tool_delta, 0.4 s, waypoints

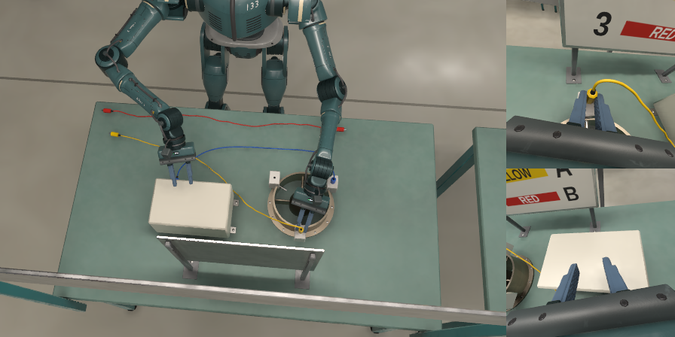R -269 1483 514, 10 70 -71, -99 0 -14, 40. L 113 1560 378, -28 60 -75, -94 0 34, 14. Base. Camera 1691, -3 94 35, 100 3 0

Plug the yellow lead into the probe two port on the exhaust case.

R500500500500500500500 L491500507500500500486 B500500500
